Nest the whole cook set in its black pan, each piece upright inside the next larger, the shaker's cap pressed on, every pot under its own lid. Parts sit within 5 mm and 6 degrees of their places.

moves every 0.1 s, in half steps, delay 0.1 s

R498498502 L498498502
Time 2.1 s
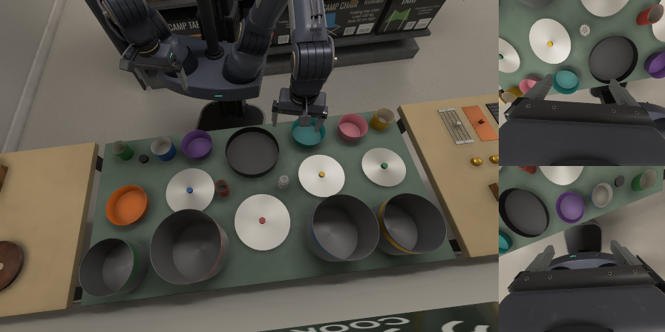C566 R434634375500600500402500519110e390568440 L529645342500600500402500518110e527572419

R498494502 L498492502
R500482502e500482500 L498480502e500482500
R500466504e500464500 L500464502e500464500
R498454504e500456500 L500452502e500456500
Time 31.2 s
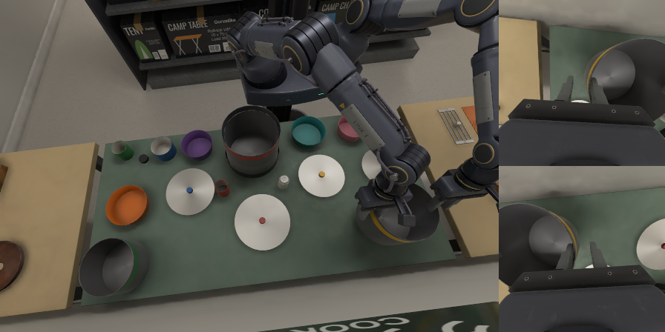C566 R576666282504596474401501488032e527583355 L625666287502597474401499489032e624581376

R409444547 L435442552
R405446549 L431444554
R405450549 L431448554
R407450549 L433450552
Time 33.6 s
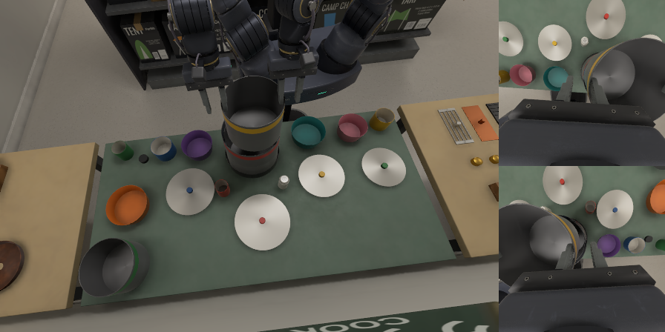C566 R473629347505596474401502488032e457556438 L521629353502597474401499489033e584551408

hold
hold
hold
R490510498 L516514502
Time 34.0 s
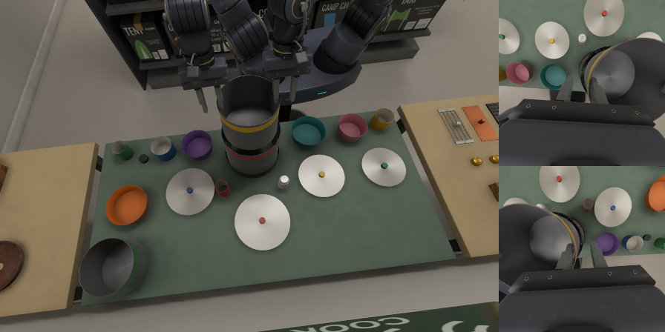C566 R471630348505597474401502488032e457556439 L520630354502597474401499489033e583551408

R492528498 L516530502
R492550498 L516552502
R490566498 L516570502e491512478
R490582498 L516584502
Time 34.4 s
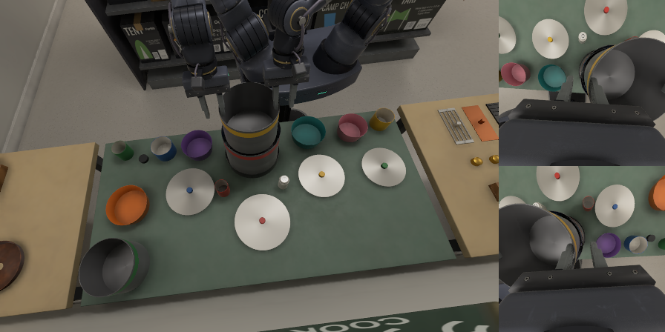C566 R472641348505597474401502488032e459555435 L520640354502597474401499489033e581552406

R490590500 L516592502
R490592500 L514594504
R490590500 L514592504
R490574500 L516578504
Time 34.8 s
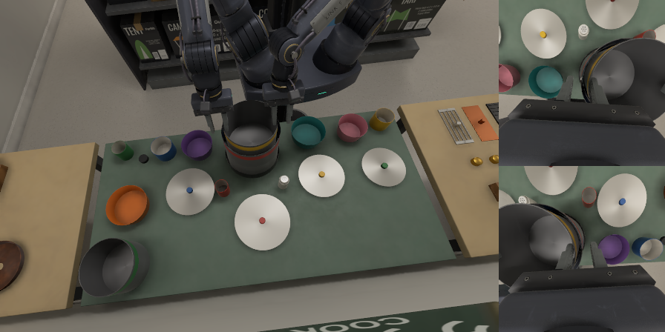C566 R472659348505597474401502488032e463551424 L520658354502597474401499489033e576556401

R490560500 L516562504
R490548500 L514550504
R490542498 L514546504
R490534498 L516538504
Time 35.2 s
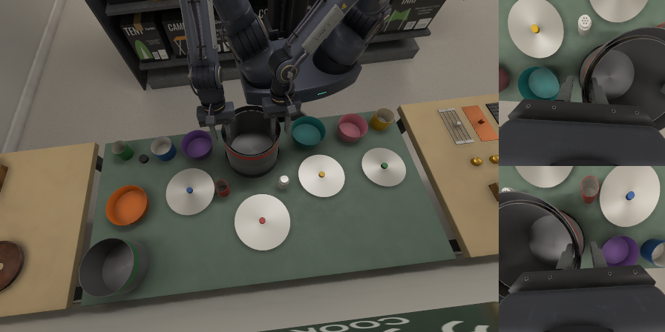C566 R472672348505597474401502488032e468550408 L520672353501597474401499489033e569560397

R490524498 L516528504
R490512498 L514514504
hold
hold
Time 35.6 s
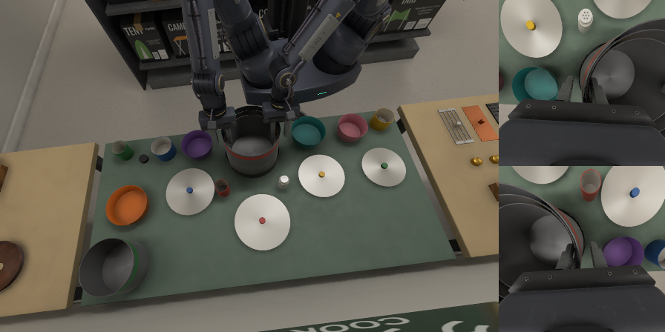C566 R472676348504597474401502488032e470550400 L520676354501597474401498489033e566562395

R496498500 L504500504
R502498502 L496498502
R508496504 L488496502
R512488504 L484488502
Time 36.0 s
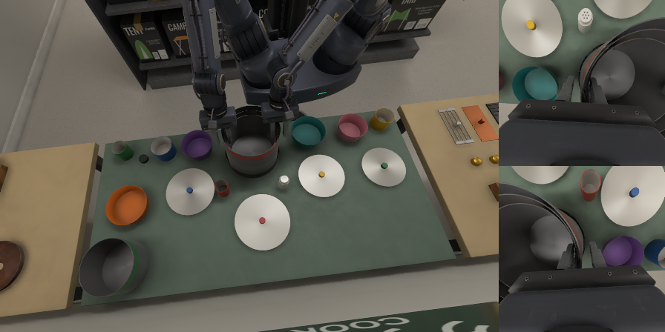C566 R472676349503597474401501489030e471550400 L519676354503597474401500489030e565563395

R510468504 L492468500
R506448502 L500444500
R502428502 L512422502
R502414500 L522408501
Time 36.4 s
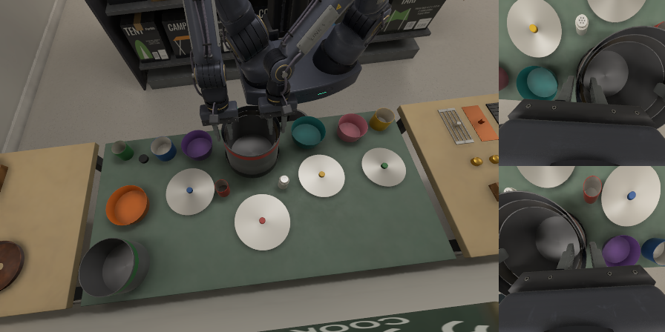C566 R474668349503597474401500489030e469549409 L518668353503597474401500489030e567561397

R512412488502500502500e452520571 L542412497502500500500
R525418471504498502500 L564424494504500500500
R543440453510496502500 L586450494508500500500
R556462440516496504500 L600472493510500502500
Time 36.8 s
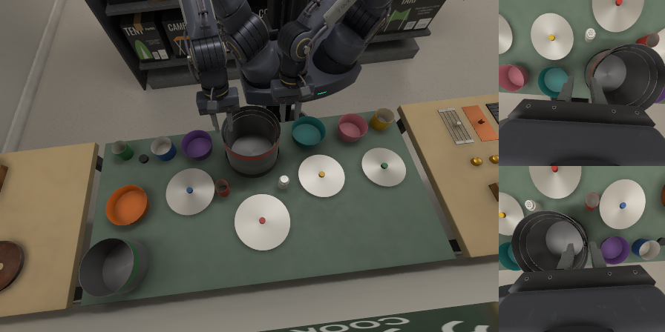C566 R477650344503597476401500488030e459553424 L529650352503597476401500489030e581554403

R562484434518494505500 L602490491512500502500
R562498432520492503500 L604496493512500500500
R558514436520492503500 L602500495512500500500
R556528438518494503500 L602502495514500500500
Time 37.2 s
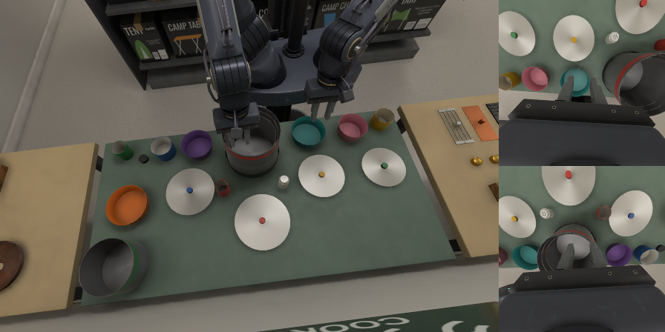C566 R490648329500600491401499483030e474549403 L551648350502599485401500490030e598551406

R549548447512496502500 L602504495514500500500
R539566455506496502500 L602506495512500500500
R527580469 L604508495512500500500
R516584486 L598510493510500500500
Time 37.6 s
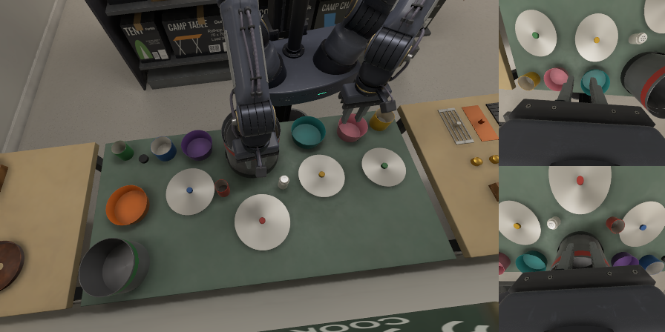C566 R500662317498600500402498480030e492555378 L577650348501600496401501490030e611552409

R506580494 L590508493508498500500
R502570498 L580506494
R500552502 L560506496
R500540502 L546504497
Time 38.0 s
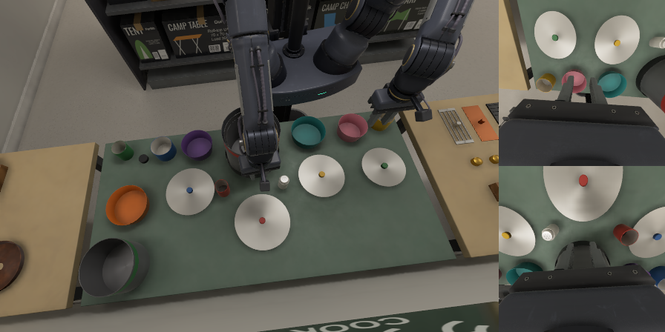C566 R501678316498600500402498480030e496561368 L594651346501600500401501489030e617553410

R500520502 L524500499
hold
R498498502
hold
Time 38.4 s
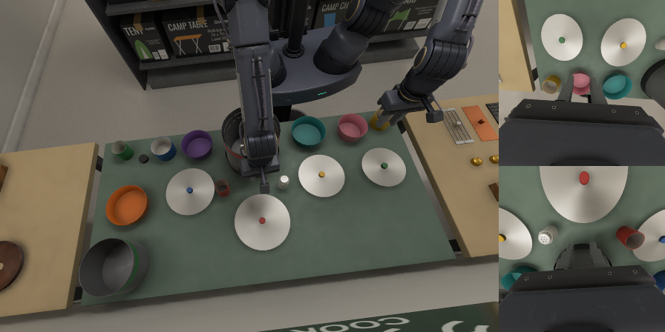C566 R501681316498600499402498480030e496562366 L597652346501600500401501489030e618553411

hold
L500500502
R502498502
R502498500 L502500502
L502500502
hold
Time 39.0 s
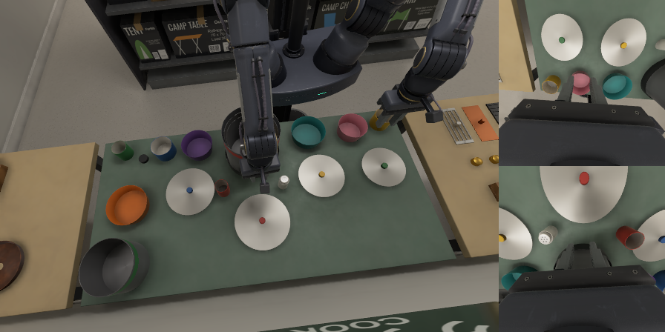C566 R502681316498600499402498480030e497562366 L597652346501600500401501489030e618553410

hold
B500498500
B499492500
B498483500
R496500502 B497475500
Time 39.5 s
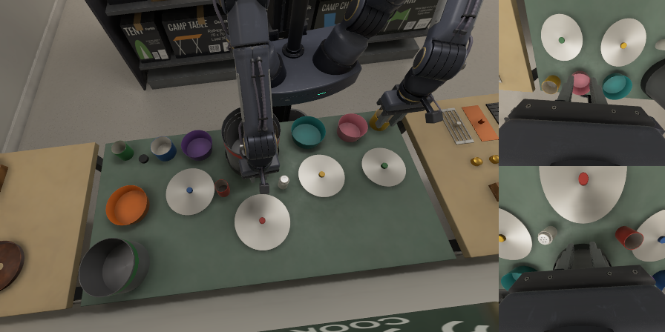C566 R500681315498600499402498480030e493562366 L596652346501600500401501489030e614553410

B497467500
B496459501
B495452501
B494445500
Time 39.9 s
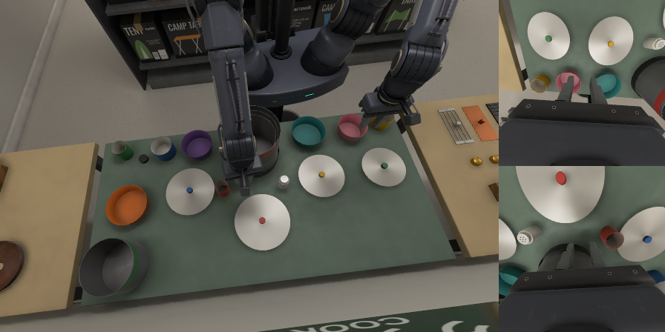C566 R487681314498600499402498480030e481562365 L582652345501600500401501489030e602553409

B494441500
B494437501
B493435501
B493432500
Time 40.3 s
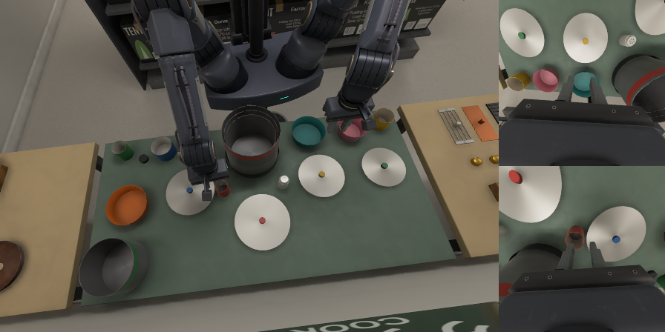C566 R458681311498600499402498479030e448562361 L553652342501600500401501489030e569553406

B493432500
B493431500
B493433501
B493436501
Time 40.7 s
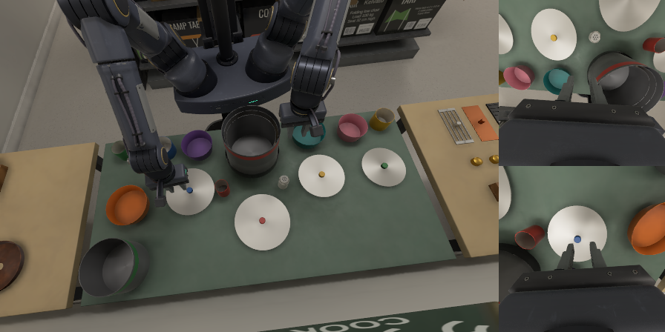C566 R431681308498600499402498479030e426562359 L527652339501600500401501489030e547553403

B494440500
B495445500
B495451500
B495456500
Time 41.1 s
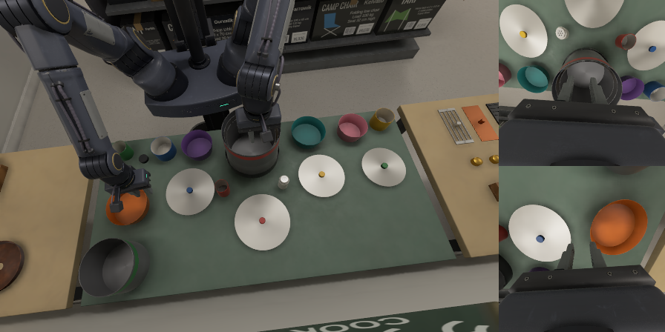C566 R401681305499600499402499479030e394562355 L497652336502600500401502488030e515553400

B496463500
B497472501
B498479500
B499489500
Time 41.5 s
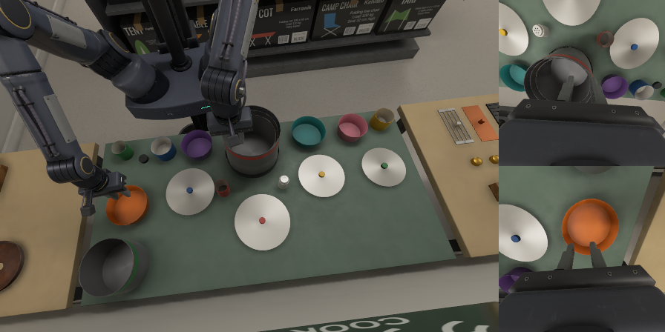C566 R386681303499600499402499479030e380562354 L482652334502600500401502488030e501553398

hold
hold
hold
hold
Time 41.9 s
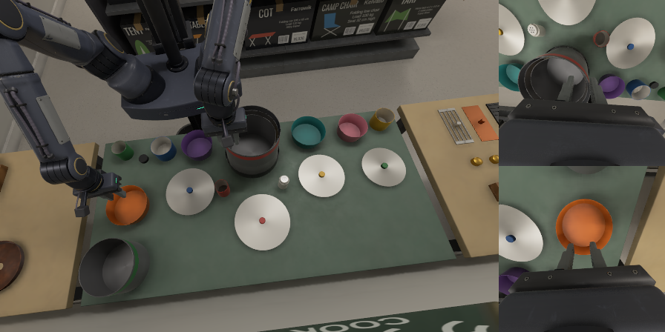C566 R385681303498600499402498479030e380562354 L481652334501600500401501488030e500553398

hold
hold
hold
R492522502500500498540
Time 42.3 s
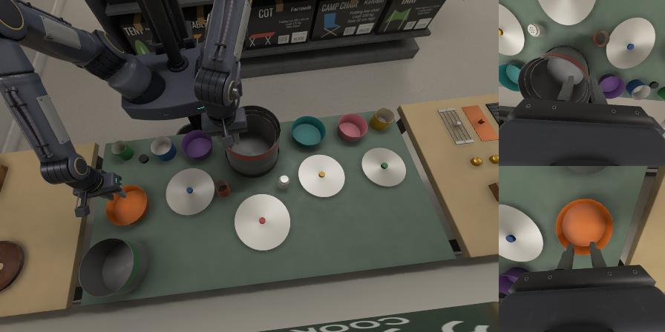C566 R385681303498600499402498479030e380562354 L481652334501600500401501488030e500553398

R484548500502500496540
R488568500502500498540
R496574502500500500540
R500568502498500500540
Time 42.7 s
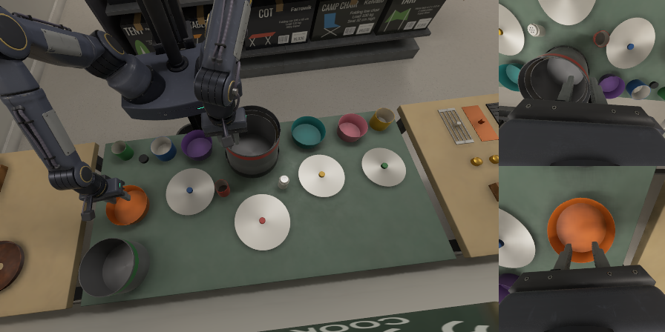C566 R383695303500600501402500479052e379570345 L481652334501600500401501488030e500553398

R500558502498500500538
R500542502
R500530502
R500514502
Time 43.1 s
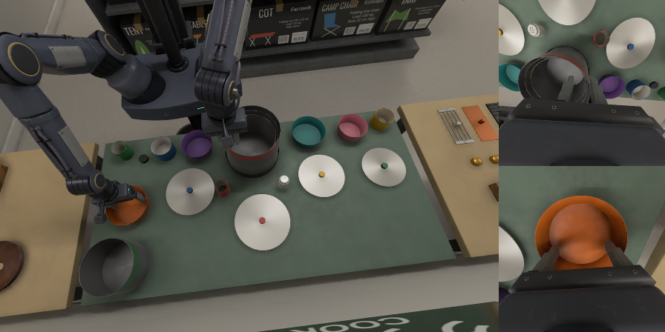C566 R383705303500600500402500479090e380577339 L481652334501600500401501488030e500553398

hold
hold
R500498502500500500514
hold
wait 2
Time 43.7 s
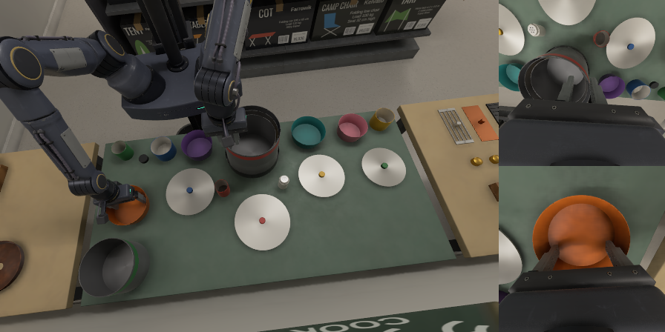C566 R383706303500600500402500479097e380577339 L481652334501600500401501488030e500553398

hold
hold
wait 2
R500474502
R500446500
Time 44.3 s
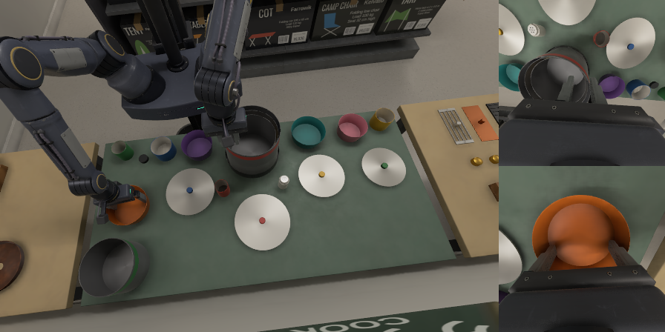C566 R383705303500600500402500479101e380577339 L481652334501600500401501488030e500553398

R500418498
R502400494
R504392486
R507394476
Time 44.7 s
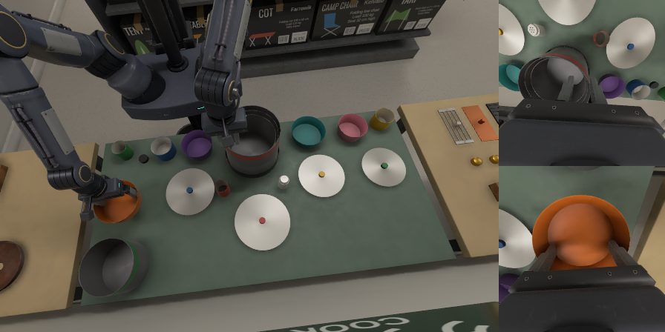C566 R383683301500600500402500479101e378564351 L481652334501600500401501488030e500553398

R513406456
R520420433
R526450415
R529476401
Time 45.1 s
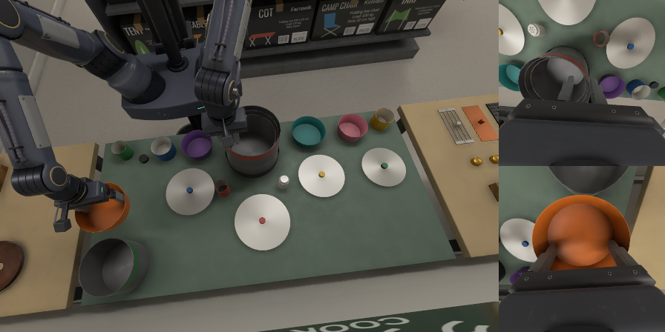C566 R386667290500600500402500479101e378562354 L481652334501600500401501488030e501553398

R529500399
R531510397
R527514407
R524516419
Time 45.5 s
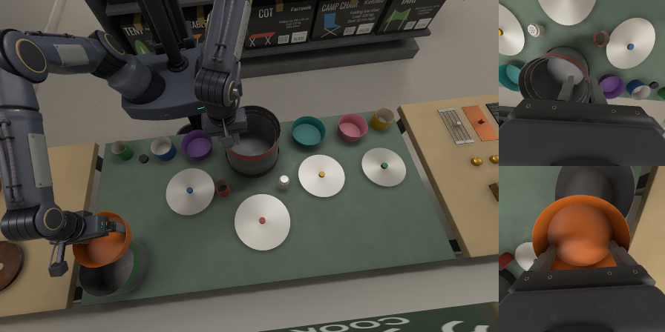C566 R394668265500600501402500479101e385580337 L481652334501600500401501488030e500553399

R516512442
R513508458
R505504478
R502500494
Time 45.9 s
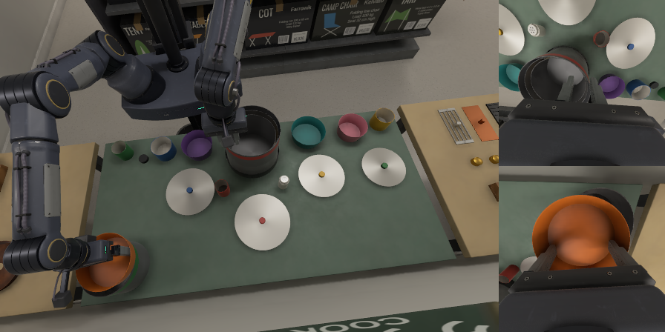C566 R396671255500600500402500479101e387592330 L481652334501600500401501488030e500553399

hold
hold
hold
R480506497
R460512491500500498500
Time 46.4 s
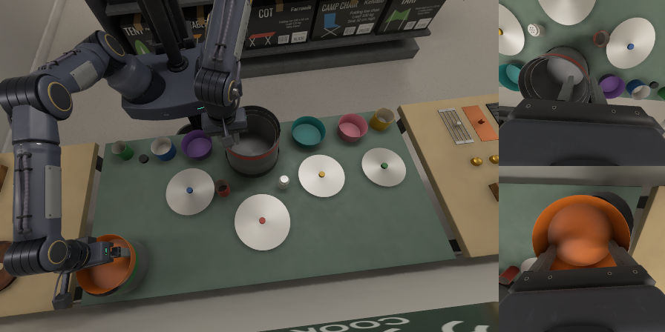C566 R396671254500600500402500479101e387592330 L481652334501600500401501488030e501553399

R456516491
R466516493
R482514497
R494514502
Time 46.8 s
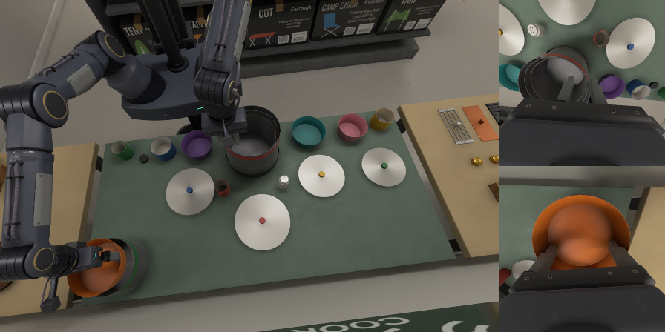C566 R388674252501600500402501479101e383595328 L481652334501600500401501488030e501553399

R500518504
R500524502
R500544502
R500564502
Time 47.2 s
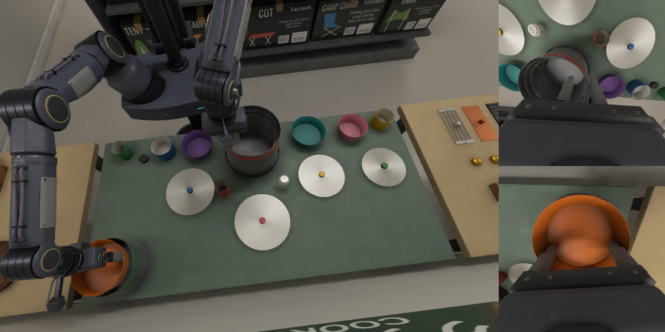C566 R387682252501600500402501479101e383599327 L481652334501600500401501488030e501553399

R500576502
R500576502
R500568504
R500554502
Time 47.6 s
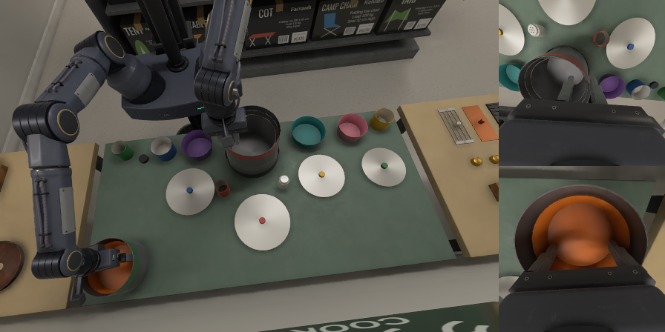C566 R387697252501600500402501479101e383606324 L481652334501600500401501488030e501553399

R500540502
R500526502
R500512502
R500502502
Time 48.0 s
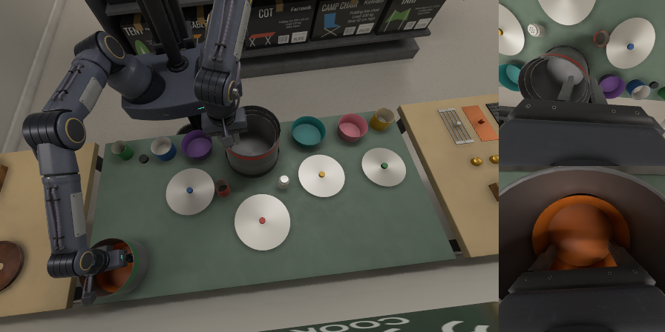C566 R387705252501600500402501479101e383612323 L481652334501600500401501488030e501553399

hold
hold
R500500502500500500490
hold
hold
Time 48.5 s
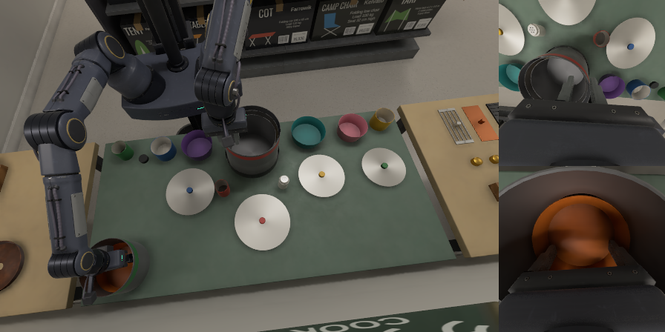C566 R387705252500600500402500479101e383612323 L481652334501600500401501488030e501553399

hold
hold
hold
hold
R500472502498500500460 L497504474498500500505
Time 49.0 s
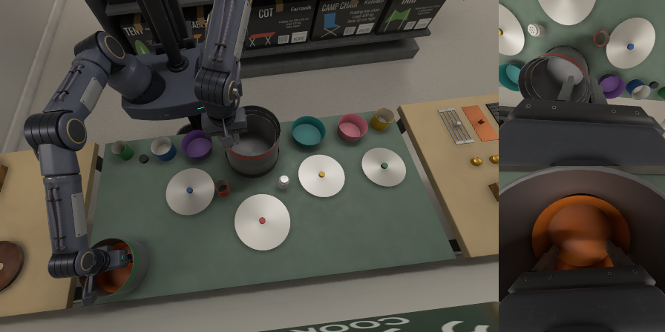C566 R387705252500600500402500479091e383612323 L481652334501600500401501488030e501553399

R500444502498500500460 L494512444
R500420502500500500460 L492518420496496498500
R498406502 L489520404490494498500
R500398502 L489520396488496498500
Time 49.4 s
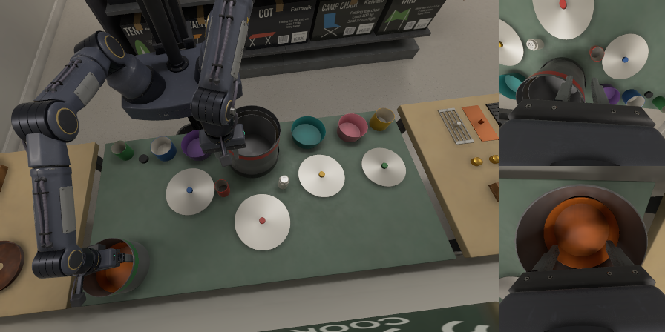C566 R388692252500600499402500479088e383605325 L479655320502600497401502486035e498557389

R504398504500500500460 L489520396486494498500
R524406499498500500470 L489522392484494498500
R548420493496498498500 L489522394484494498500
R574450484488498496500e538490509 L491522394486492498500
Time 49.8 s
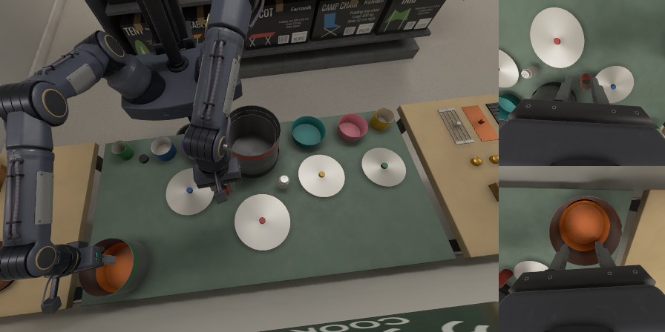C566 R391671251501600498402500479046e383594329 L476660296504599488402501482035e493565374

R592476481480498495500e548488511 L489520392486492498500
R600498481478496495500 L489520394486494498500
R599504479476496495500 L489520394486496498500
R590508481480498497500 L491516404488496498500
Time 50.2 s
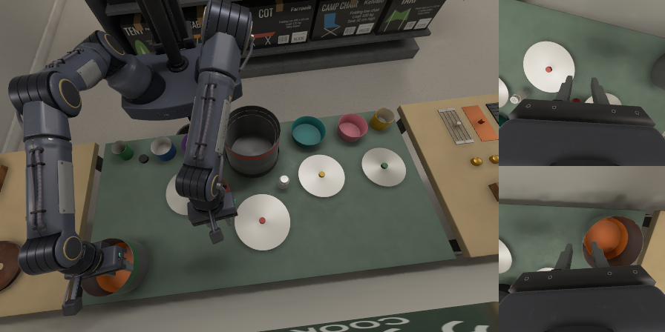C566 R414667246505598482403500476036e395591332 L474666270506597478403500477035e485583356

R580508484484498496500 L492516414
R560506490 L492512434
R544504495 L495508454
R522502499498500498500 L497504478
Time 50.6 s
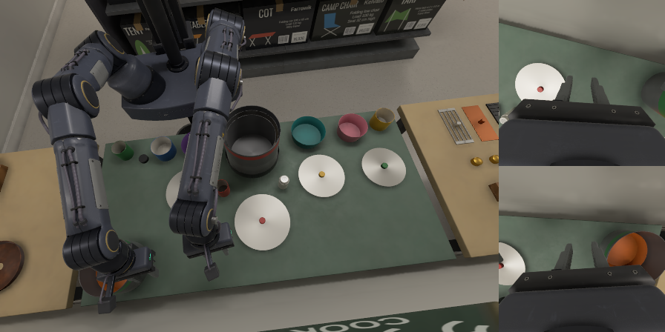C566 R428669243506597475403500475036e402596332 L472669254506597476403500476035e478603346

R506500502 L500500496
hold
L500498504498500500500
hold
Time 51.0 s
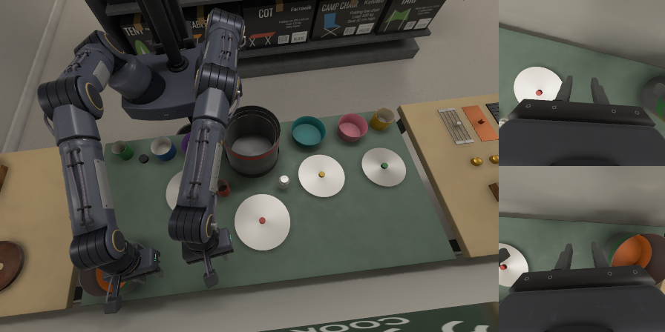C566 R429669243507596474403501475036e402596332 L472669253506597475403500476035e477605346

hold
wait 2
L500496504
L500496506
hold
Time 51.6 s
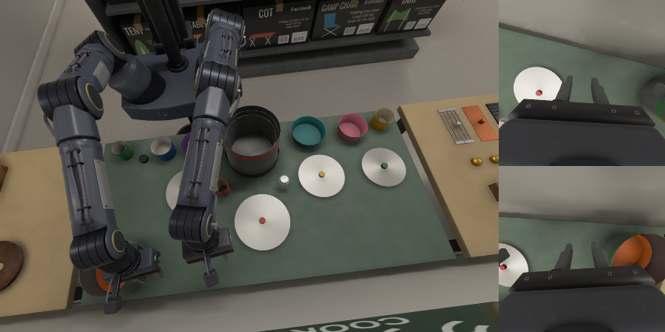C566 R429669243507596474403501475036e402596332 L472669254506597475403500476035e478603346

hold
hold
B500500499
B500499490
B500498475
